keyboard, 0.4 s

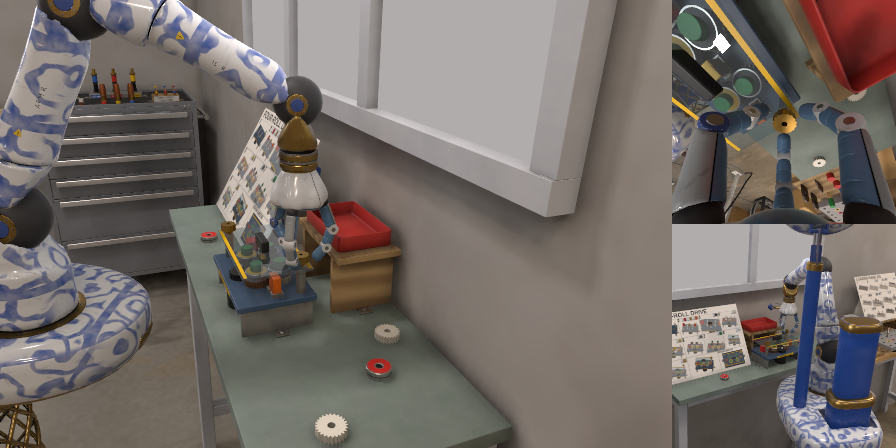R -51 371 792, 1 100 1, 73 0 -68, 40, tips 0 -28 146, 24 14 146, -25 14 147. Base. Camera 502, 1 37 93, 100 -2 0

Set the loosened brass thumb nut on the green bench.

> e52 x3 thumb 0 2 1 index -2 -1 0 middle 2 -1 0
